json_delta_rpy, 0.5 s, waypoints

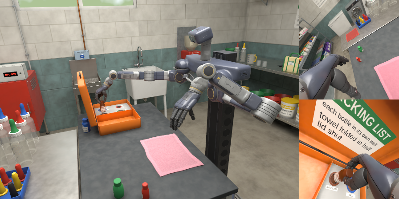R 674 -480 162, 0 0 -100, 99 -17 0, 22, tips 16 28 124, 24 65 125, 6 67 125, -10 43 56, -22 42 51. L 407 372 327, -3 1 -100, -98 -18 3, 96, tips 15 12 123, 21 -106 124, 4 -106 125, -13 -107 122, -28 -104 102. Base. Camera 795 1059 741, -30 -88 -36, -94 34 -4

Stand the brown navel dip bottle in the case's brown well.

{"right": {"position": {"x": -2.5, "y": 3.9, "z": -21.0}, "rotation": {"roll": -0.1, "pitch": -0.1, "yaw": 0.1}, "grip": 0.08, "thumb": {"thumb_x": 1.6, "thumb_y": 17.2, "thumb_z": -5.6}, "index": {"index_x": -1.6, "index_y": -9.4, "index_z": -2.9}, "middle": {"middle_x": -0.3, "middle_y": -8.3, "middle_z": -2.9}, "ring": {"ring_x": -0.1, "ring_y": 0.1, "ring_z": -0.1}, "little": {"little_x": 0.2, "little_y": 0.4, "little_z": 0.1}}, "left": {"position": {"x": 0.0, "y": 0.2, "z": -0.1}, "rotation": {"roll": 0.0, "pitch": 0.1, "yaw": 0.0}}, "base": {"forward": -0.1, "left": 0.0, "turn_left": 0.0}}
